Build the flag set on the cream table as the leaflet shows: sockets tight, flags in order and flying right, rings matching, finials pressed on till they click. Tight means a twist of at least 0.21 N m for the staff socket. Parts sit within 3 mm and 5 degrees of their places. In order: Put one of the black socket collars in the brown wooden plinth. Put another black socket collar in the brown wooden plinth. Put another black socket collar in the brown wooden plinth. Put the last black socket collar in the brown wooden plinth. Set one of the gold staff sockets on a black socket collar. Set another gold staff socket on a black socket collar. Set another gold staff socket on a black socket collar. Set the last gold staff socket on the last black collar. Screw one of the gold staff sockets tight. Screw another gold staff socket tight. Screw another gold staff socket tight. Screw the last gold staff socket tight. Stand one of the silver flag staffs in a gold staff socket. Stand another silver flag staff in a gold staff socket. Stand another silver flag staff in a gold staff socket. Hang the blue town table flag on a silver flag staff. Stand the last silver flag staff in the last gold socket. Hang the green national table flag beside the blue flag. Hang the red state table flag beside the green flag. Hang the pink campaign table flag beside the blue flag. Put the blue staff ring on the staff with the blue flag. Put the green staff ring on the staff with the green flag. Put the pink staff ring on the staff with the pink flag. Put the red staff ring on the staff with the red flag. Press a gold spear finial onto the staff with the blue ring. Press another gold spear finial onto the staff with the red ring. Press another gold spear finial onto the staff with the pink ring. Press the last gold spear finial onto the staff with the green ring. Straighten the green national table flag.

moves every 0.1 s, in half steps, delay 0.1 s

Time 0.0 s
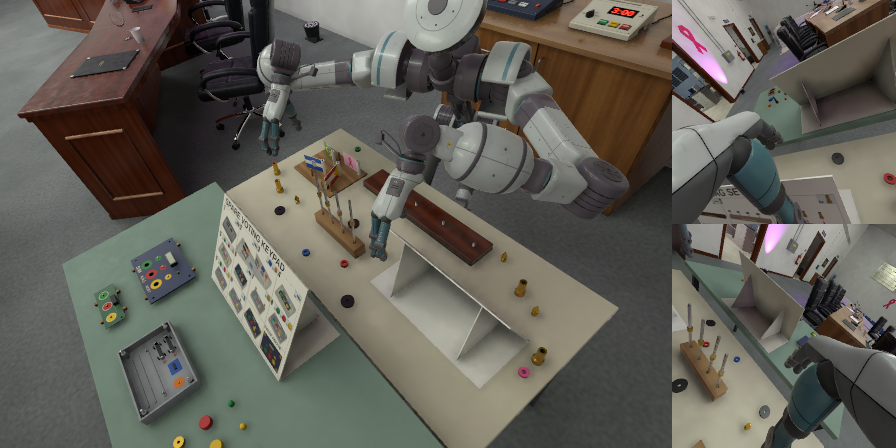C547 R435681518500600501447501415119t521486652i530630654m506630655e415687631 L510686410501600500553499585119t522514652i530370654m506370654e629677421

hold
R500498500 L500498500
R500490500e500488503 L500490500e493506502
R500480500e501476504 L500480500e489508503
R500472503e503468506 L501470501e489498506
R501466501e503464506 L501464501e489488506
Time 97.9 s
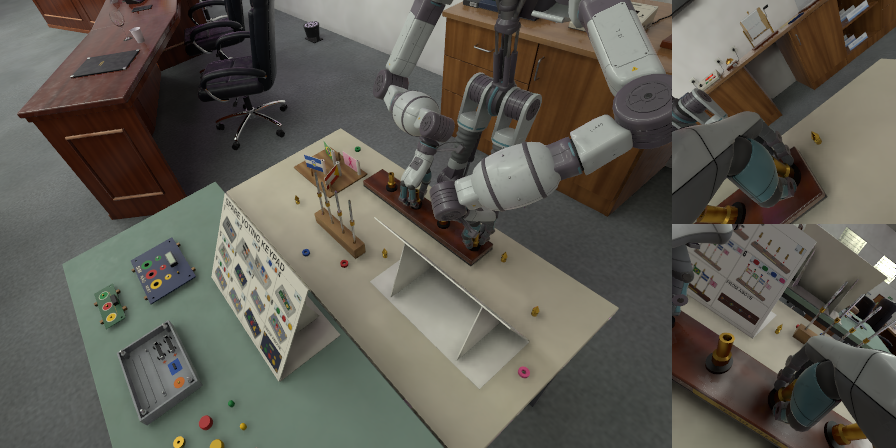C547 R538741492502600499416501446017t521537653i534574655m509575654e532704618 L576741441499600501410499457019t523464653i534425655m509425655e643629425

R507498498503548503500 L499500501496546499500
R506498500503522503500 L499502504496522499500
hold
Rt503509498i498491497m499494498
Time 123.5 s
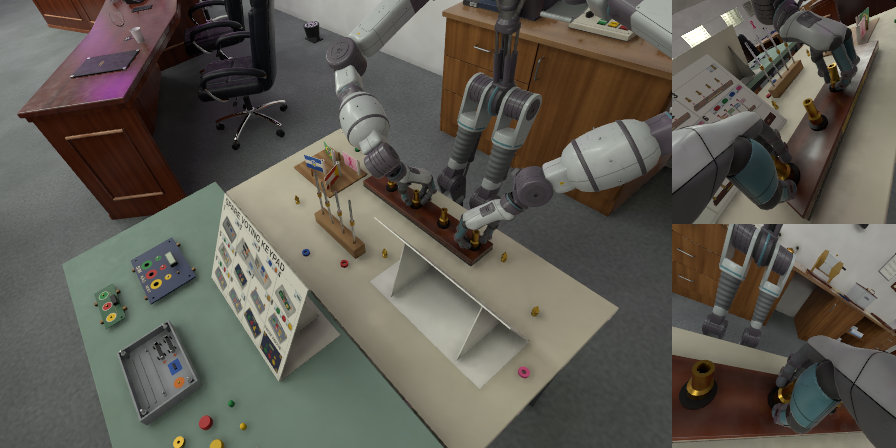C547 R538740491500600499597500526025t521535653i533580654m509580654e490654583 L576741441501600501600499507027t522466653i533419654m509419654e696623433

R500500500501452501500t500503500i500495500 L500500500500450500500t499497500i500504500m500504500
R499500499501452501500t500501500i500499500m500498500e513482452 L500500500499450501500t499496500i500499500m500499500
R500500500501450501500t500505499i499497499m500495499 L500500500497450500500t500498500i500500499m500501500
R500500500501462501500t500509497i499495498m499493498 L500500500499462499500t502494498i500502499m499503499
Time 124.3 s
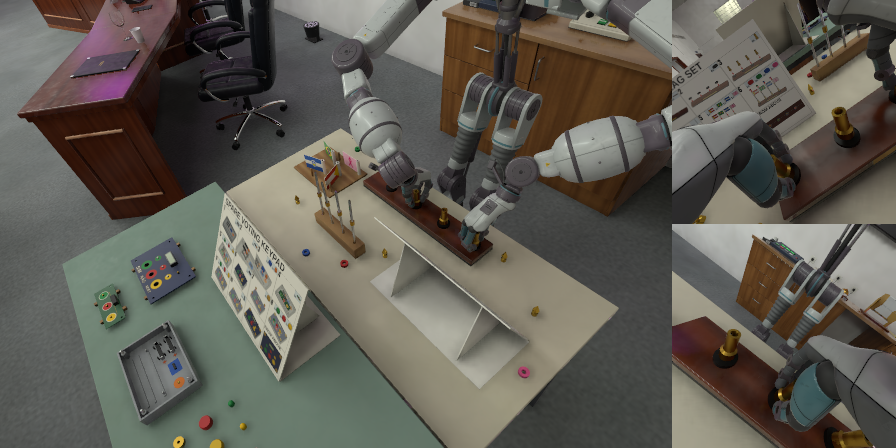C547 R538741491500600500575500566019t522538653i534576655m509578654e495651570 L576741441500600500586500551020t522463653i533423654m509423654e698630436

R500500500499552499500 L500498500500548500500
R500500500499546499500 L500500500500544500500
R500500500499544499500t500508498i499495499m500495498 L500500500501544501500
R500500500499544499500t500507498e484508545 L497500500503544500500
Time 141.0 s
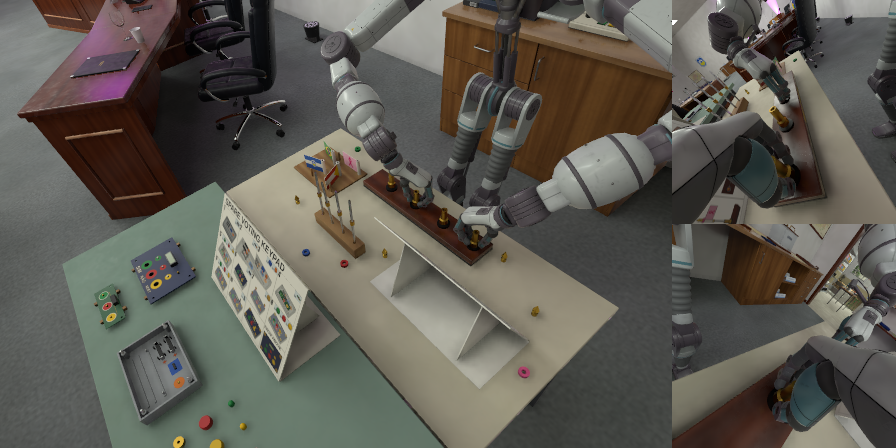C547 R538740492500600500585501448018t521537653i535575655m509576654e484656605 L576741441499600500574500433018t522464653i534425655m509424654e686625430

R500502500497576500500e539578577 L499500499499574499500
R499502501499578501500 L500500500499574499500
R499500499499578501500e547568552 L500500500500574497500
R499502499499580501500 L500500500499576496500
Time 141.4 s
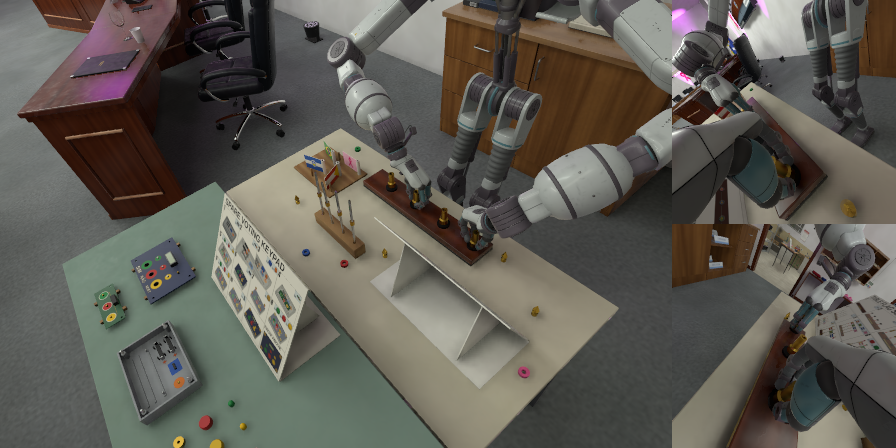C547 R538740492500600501545501411019t521537653i534575654m509577654e490668619 L576741442499600500530501405018t522464653i534425655m509425654e674629428

R500502500497584503500 L500500500497580497500
R500500500499590504500 L500500500497586497500t500489497m500502499e422510494
R500500500499596504500 L500500500497592497500
R500500500499600504500 L500502500497596497500
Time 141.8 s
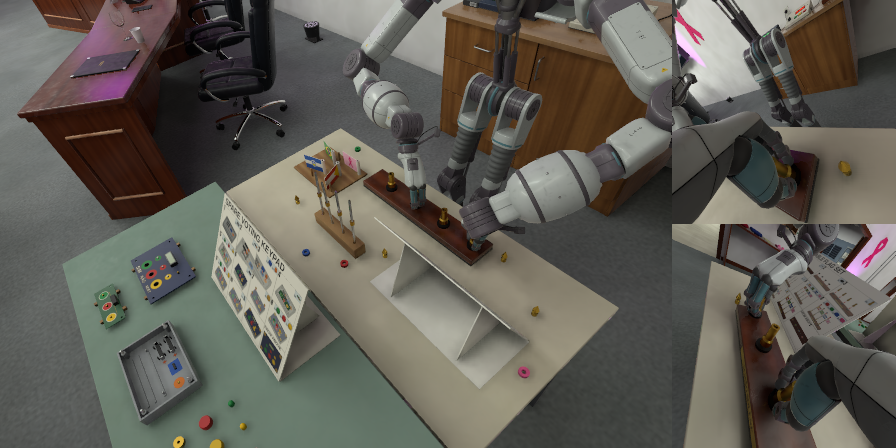C547 R538740492501600500486501401019t521537653i534575654m509576654e505685626 L576741442499600501472500404018t524464653i534425655m509426654e660633426

R500500500500600503500e613580459 L499502501497598497500t496489498e431502500
R500500500501600504500t502511497 L499502501496598499500
R500500500501600504500e602552424 L497502503494596497500
R503500500503588506500e577532424 L499502501496584499500
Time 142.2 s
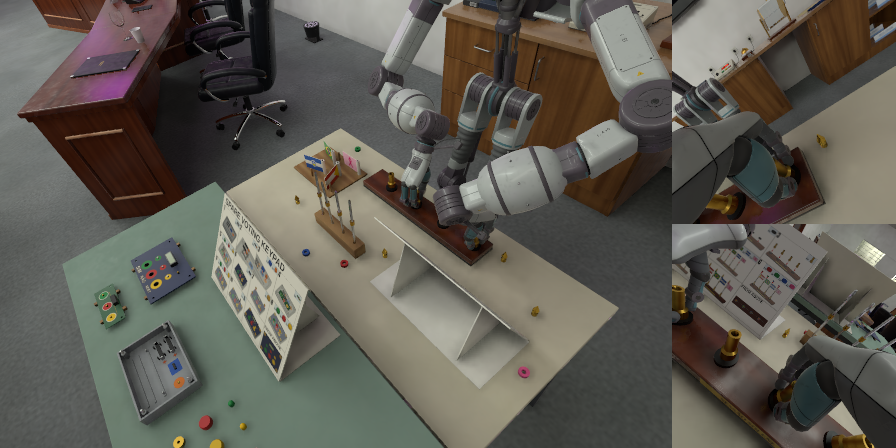C547 R538740491502600499424501435019t520536653i533575654m509576654e528702620 L576741441499600502417500445018t524464653i534426655m509425654e647633426

R503500500504570504500 L499500501496566499500
R503500500503542503500 L499500501496540499500t495489497m500502500
R503500500504518501500t506511497 L499502504497518500500
hold
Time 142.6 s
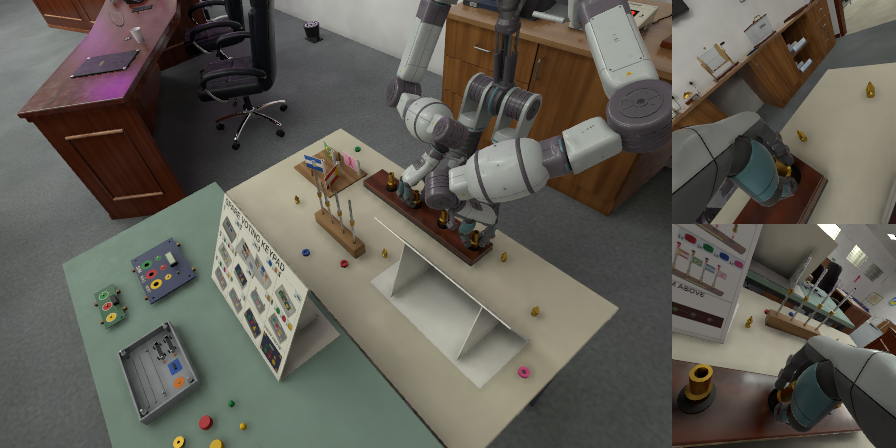C547 R538740491501600499402500481019t519536653i534575654m509577654e542708608 L576741441500600501401500489018t524464654i534425655m509425654e642632426

hold
R501500501501498501500t503510498i499496499 L500502503499498499500t497490497i499507498
R501500501500496500500t501504499i500498499m500498499 L500502503497496500500t499496499i499503499m500501500
R501500501500490500500t499500500i500500499m500499500 L500502503499490501500t500499500i500499500m500499500
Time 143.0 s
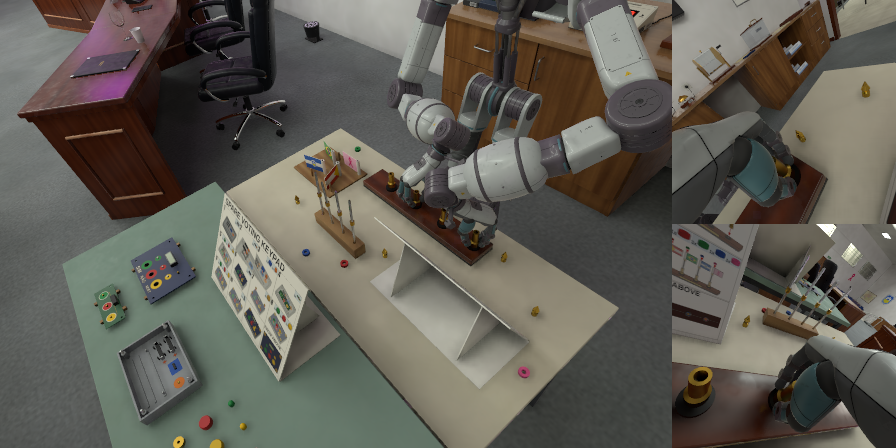C547 R538740491500600500402500482019t521537653i534575654m509577654e542708607 L576741441500600500400500491018t523464653i535425655m509425654e642632426

R501500501500484500500t500499500i500501500m500501500e476492513 L499502501499484501500t500501500
R500500500500472500500t500499500 L499502501500472500500i500499500m500499500
R499500501500458500500t500499500i499500500m500501500 L500502500500458500500t500501500m500499500e508500500
R499502501501438499500t500498500i500501500m500502500 L500500500500438500500t500502500i499499500m500498500
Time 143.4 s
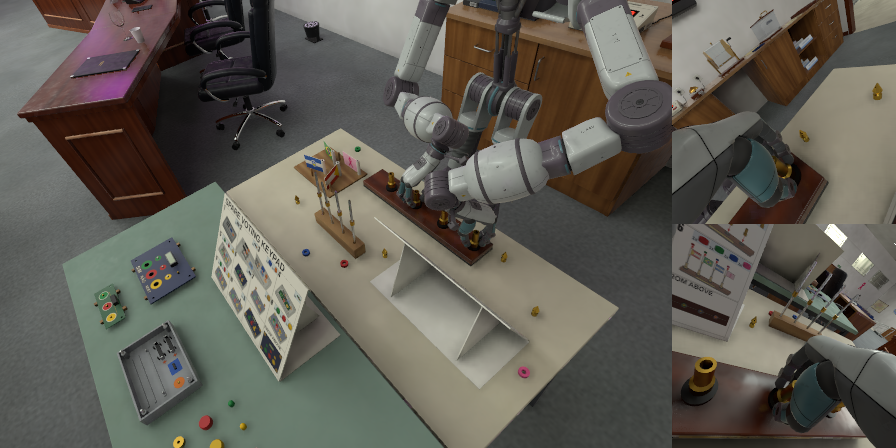C547 R538740491499600500405499470022t521535653i534577654m509579655e538706610 L575741441500600500402500479022t523465654i535423655m509423654e642633426

R499500501500422497500t500494500i500507500m500507500e415458559 L500498497500422500500t500505500i499494500m500494500
R499500501500412497500t500494500i500510500 L501500499501414501500t499506500i499489499m500492500
R499498501499410499500t500496500i500507500e402438552 L500500497501412501500t499503500i500491499
R500500500499410496500t500500501i500502500 L500500497501410501500t499500500i500497500
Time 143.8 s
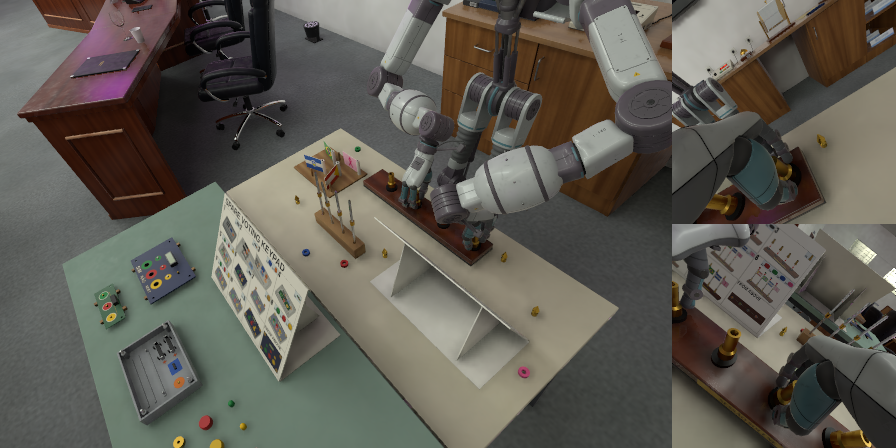C547 R538740492499600501433500426033t521530653i534584654m509585655e521698620 L575741442501600500426500433032t522470654i534417655m509418654e648634426

R500498500499414496500t500501500 L500500497501412501500e565492502
R497496500499428496500 L501500496500426503500
R497498500499446496500t500503500i500499500m500497500 L503500497501446501500t500496500i500502500m500502500
R499502501493470496500t500504500i500496500m500495499 L503502500507470501500t500494500i500505500m500504500
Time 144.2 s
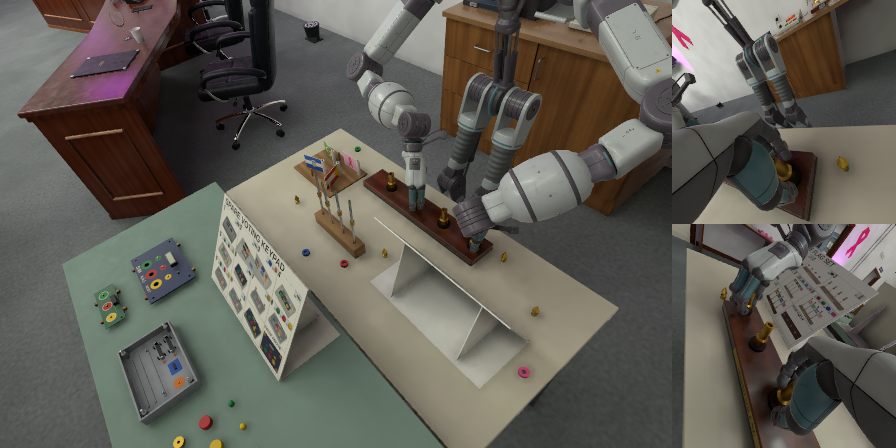C547 R538740492498600500487500401035t521530653i534586654m509586655e504684626 L575741441501600499478500403036t522470654i534414655m509415654e660633426

R499500501487488496500t500504500i500496500 L500500497513488501500t500494499i500503500m500502500
Rt500502500i500499500 L500500497510498501500t501487497i499507498m500506498
R499498501496500499500t501510498i499496499m500495499 Lt500499500i500502500m500502500
Rt500501500i500498500m500499500
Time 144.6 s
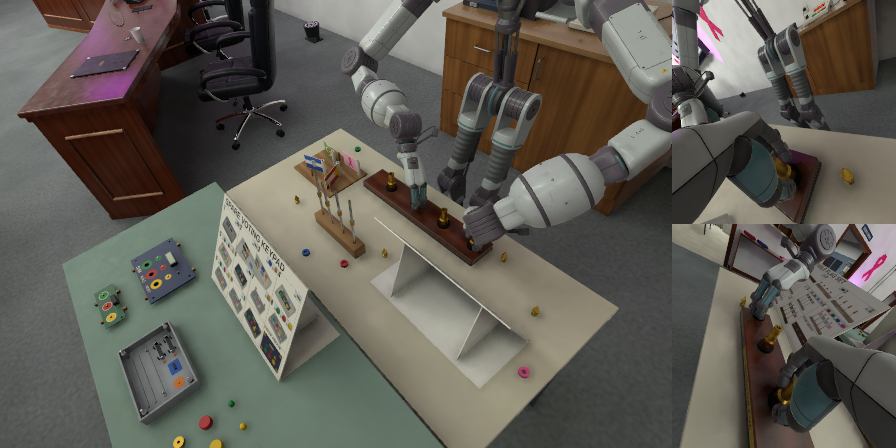C547 R538740492500600495501495400027t521534653i534582654m509581654e501681629 L576741441501600506491506401025t522464653i534419654m509419654e663634427

R500500500t500505499i500498500m500499500 Lt499502500
Rt501514496i499494498m499495498 Li500504500m500504500
Rt503525492i498489497m499490496 Li500506500m500505500
Rt503527490i499489496m499489495 Lt500499500i500506500m500505500
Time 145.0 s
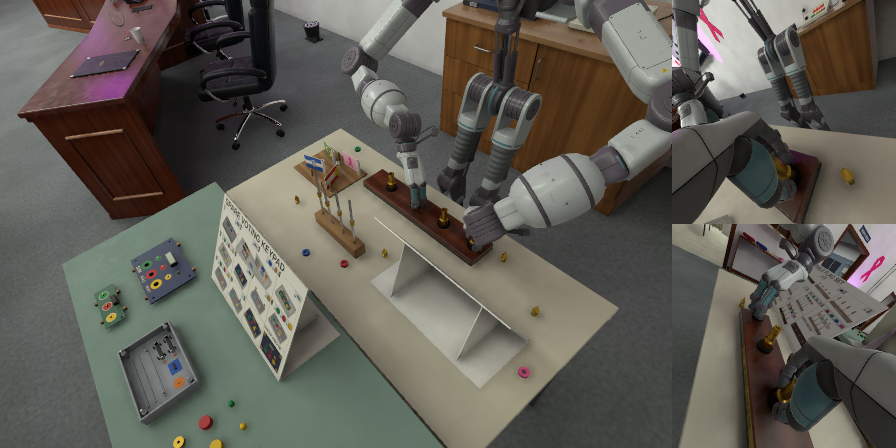C547 R538740492500600494501494400021t521537653i533578654m509578653e501681629 L576741441501600506491506401025t521466653i534420655m509421654e663634427

Rt503528490i499488496m500489495 Li500506500m500505500
Rm500489496 Lt501494499i499503499m500502499
Ri498488497 Lt502482495i498508496m500507496
Lt503471491i497513495m499512494
R501500496500502500500 L499500499500502500500t503469489i498515494m499514493
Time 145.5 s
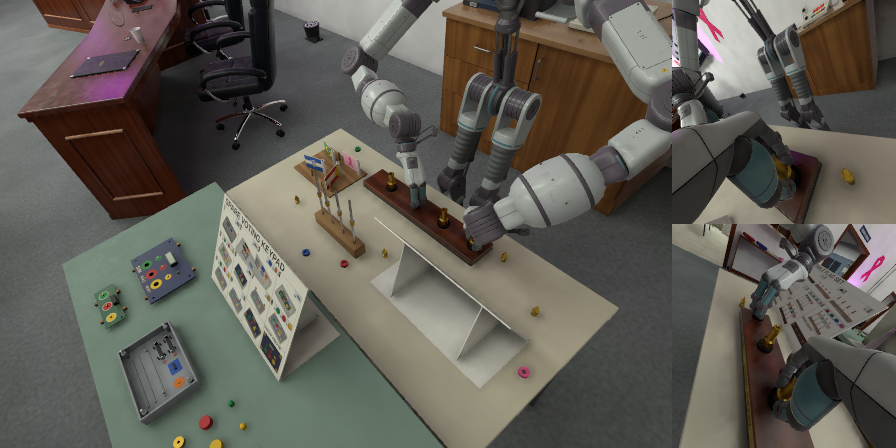C547 R538740492500600494500494400017t521539652i534577653m509576653e501681630 L576741441501600506491506401019t521465653i534426655m509425654e663634427

R501500496500512500500 L500500500500512500500i498516495m499514494
R501500499500522500500e521522501 L500500500500522500500i497516494
R501500499499528501500 L500500500500526500500
R501500496499530501500 L500500500500528500500
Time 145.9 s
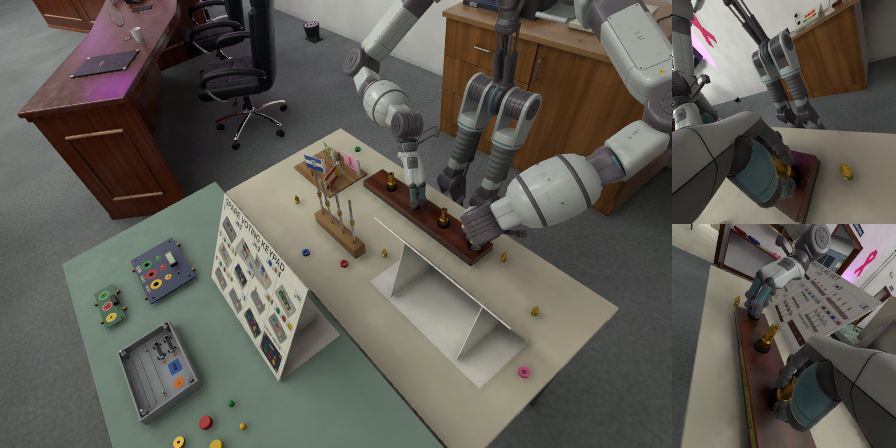C547 R538740492500600494493494400017t520539652i534576654m509576653e503683630 L575741441501600506483506402016t522463653i534426655m508426654e661634427

R501500496500530500500 L500500500500530500500e470498496
R501498496500528500500 L500500500500530497500
R500498497499530501500t509528490 L500500500500528497500
R500500497499528501500 L500500500500526500500t498471490i497517494m500511495
